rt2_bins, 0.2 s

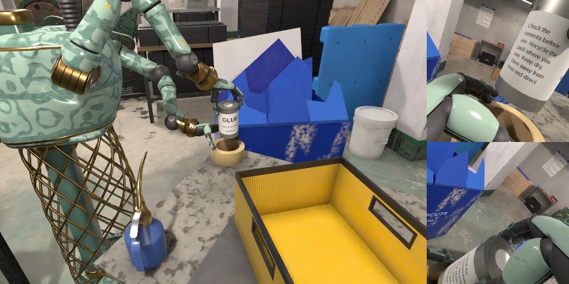R 453 -130 934, 15 9 -98, 96 23 17, 52, tips 13 8 105, 19 71 106, 2 73 105. L 449 -123 815, 39 -86 -33, -92 -37 -12, 81, tips 15 8 102, 18 -88 104, 3 -89 105. Camera 261 -860 1245, 17 85 -49, 98 -21 -2

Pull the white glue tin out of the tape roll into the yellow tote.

0 129 115 160 128 128 113 139 128 128 128 128 128 128 128 128 128 127 132 139 128 128 128 11 128 128 128 128 128 128 128 129 128
